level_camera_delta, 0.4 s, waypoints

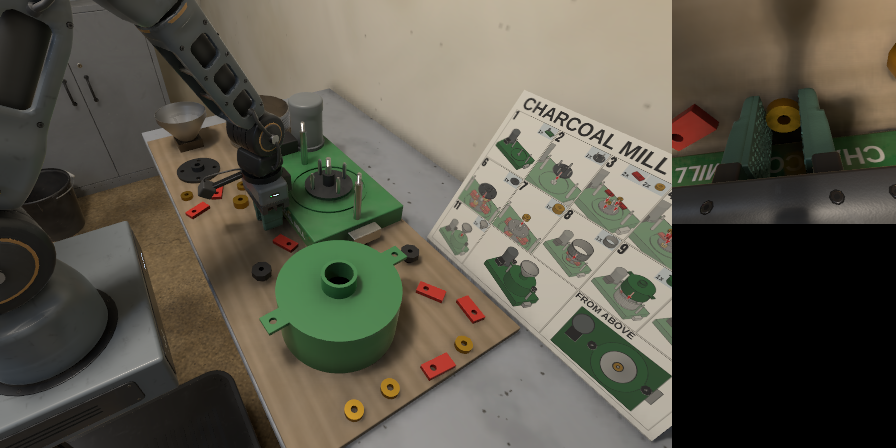R -127 496 564, 0 100 0, -51 0 86, 24. Base. Camera 521, 0 67 74, 100 -1 0

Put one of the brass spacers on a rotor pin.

R502466501500500500476 B500500500
